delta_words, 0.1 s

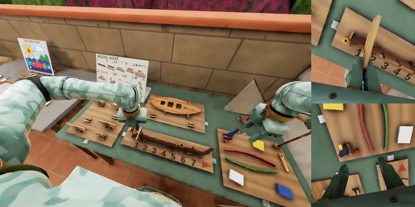R 397 403 207, 0 100 0, -28 0 -96, 55. L -94 439 251, -1 100 0, 100 1 -4, 4. Base. Head 17 47. Camera 572, 0 73 68, 100 0 0

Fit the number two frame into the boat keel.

R right 0 L right 34 down 7 near 19 cw 8 tipright 1 close 4 B500500500
